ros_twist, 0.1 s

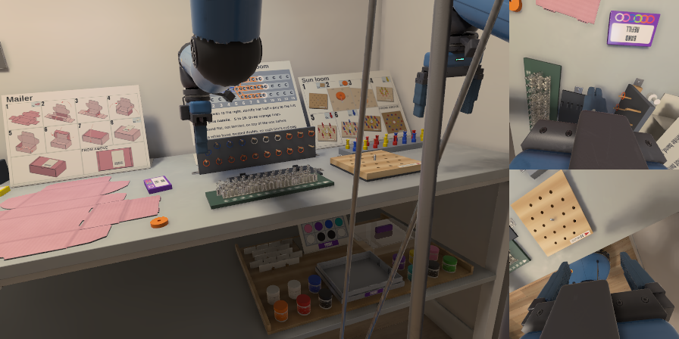R 435 -186 163, 14 0 -99, 0 -100 0, 94. L 500 387 100, -2 5 -100, 93 37 0, 1. Base. Camera -231 215 250, 96 5 -28, 3 -100 -8

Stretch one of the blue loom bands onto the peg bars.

right_twist: {linear: {x: 0.000, y: 0.000, z: 0.000}, angular: {x: 0.00, y: 0.00, z: 0.00}}
right_gripper: {position: 0.094}
left_twist: {linear: {x: -0.060, y: -0.030, z: -0.004}, angular: {x: 0.12, y: 0.08, z: 0.01}}
left_gripper: {position: 0.005}
cmd_vel: {linear: {x: 0.000, y: 0.000}, angular: {z: 0.00}}
